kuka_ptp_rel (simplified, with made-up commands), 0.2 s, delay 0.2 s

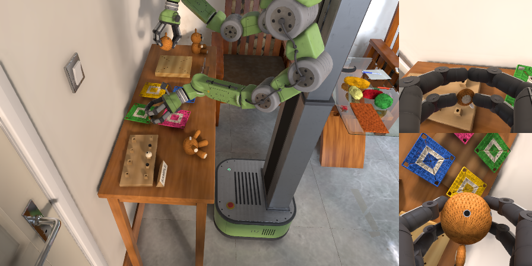R joints 18 -11 66 70 132 164 71, 504 -229 1027, 18 35 -92, 83 45 34, 43, tips 19 -29 145, 18 30 145, -18 31 145, -18 -30 145. L joints -35 -34 60 55 90 70 -37, 542 127 890, 84 41 -37, 33 -91 -27, 0, tips 19 9 130, 18 -4 130, -18 -18 130, -18 17 130. Torso joints 760. Base. Camera 301 984 1643, 2 -72 -70, -100 -5 2

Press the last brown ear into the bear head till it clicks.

R: GRIP(28.0)
L: PTP_REL {A1 3.67, A2 -1.18, A3 -3.98, A4 1.94, A5 -7.40, A6 -8.44, A7 6.10}
